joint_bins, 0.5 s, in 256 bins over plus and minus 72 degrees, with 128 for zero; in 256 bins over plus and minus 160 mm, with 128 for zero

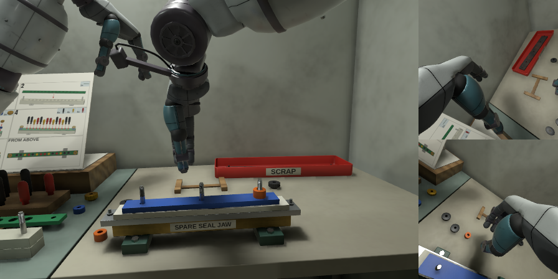R joints 138 22 -111 120 57 -56 76, 618 136 117, -1 -2 -100, 82 58 -1, 34, tips 21 31 153, 34 85 154, 9 85 155. L joints 80 45 -7 119 52 -115 28, 676 360 313, 0 0 -100, -100 0 0, 119, tips 21 14 152, 30 -130 154, 6 -130 154. Torso joints 358. Base. Camera 231 -173 242, 83 53 -17, 53 -85 -3

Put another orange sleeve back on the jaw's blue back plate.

119 121 123 123 115 128 136 73 128 128 128 128 128 128 128 127 128 129 128 128 128 128 127 128 255 128 128 128 128 128 128 128 128 128 124 128 128 128
